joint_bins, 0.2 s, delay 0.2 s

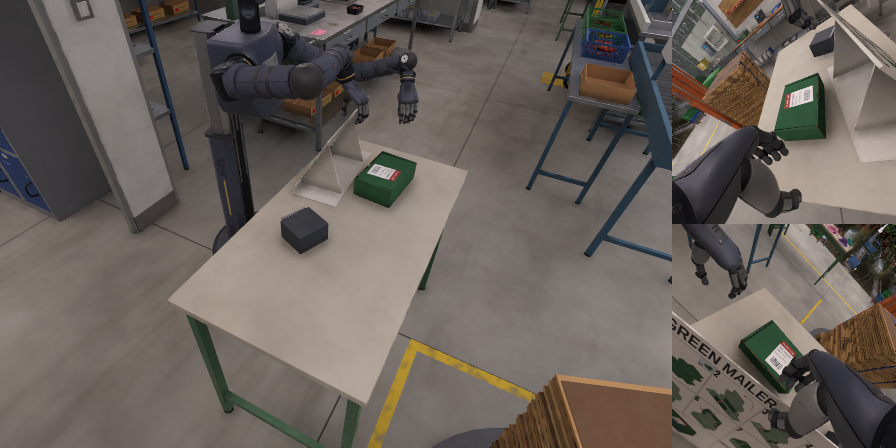R joints 107 25 -95 118 81 -87 97, 433 -24 1071, -24 1 -97, 97 -6 -24, 38, tips 15 20 124, 21 74 126, 4 74 125, -13 74 122, -27 76 109. L joints 52 31 -28 77 76 -92 -49, 600 209 982, 0 0 -100, -27 96 0, 50, tips 15 -14 124, 21 -80 126, 4 -80 126, -12 -80 122, -28 -82 109. Torso joints 722. Base. Camera 677 -1309 1721, -16 72 -68, 97 25 4

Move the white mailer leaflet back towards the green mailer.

139 127 131 110 140 126 111 102 128 128 128 128 128 128 128 128 128 128 128 128 128 128 128 128 128 128 128 128 128 128 134 128 128 128 128 128 128 128 128 128 128 128 128 128 128 128 128 128 128 128
